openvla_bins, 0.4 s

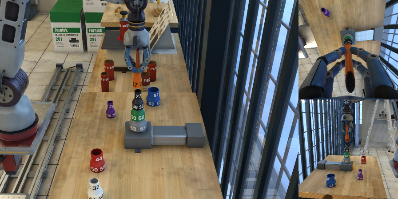R -44 -120 1302, 0 86 51, 100 5 -7, 7, tips 19 -12 147, 18 11 147, -18 8 146, -18 -7 146. Camera 896, 1 -86 -50

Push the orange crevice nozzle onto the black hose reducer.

129 135 131 133 130 125 0 128 128 128 128 128 128 128 128 128 128 128 128
